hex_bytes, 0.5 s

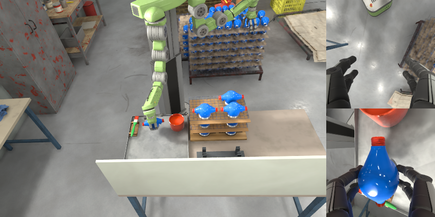R -234 1295 1074, -4 95 32, 13 32 -94, 72, tips 20 -45 146, 18 43 146, -18 43 146, -18 -46 146. L 616 1022 1823, 0 100 -1, -21 1 98, 111, tips 18 64 147, 18 -64 146, -18 -64 147, -18 64 147. Base. Camera 1396, -9 73 68, 99 12 0

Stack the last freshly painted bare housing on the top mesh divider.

9D482151980B6833DA8B68008008008008008008008008008008008007FB8018038008008001D3800800800800800800800800800800800800800800800
